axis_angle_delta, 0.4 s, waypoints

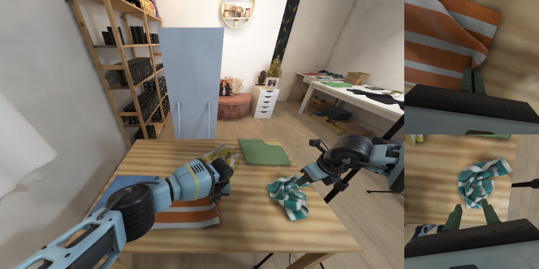R 453 -418 480, 26 -3 -97, 21 -97 9, 46. L 492 -72 312, 0 11 -99, -5 -99 -11, 4. Base. Head -3 34. Camera 149 -4 920, 82 -4 -57, -5 -100 0

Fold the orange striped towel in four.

right position: 0.0 0.0 0.0
left position: 0.0 -0.1 -0.1; rotation: 0.62 -0.77 0.13 0.1; gripper: 0.0
base: 0.0 0.0 0.0
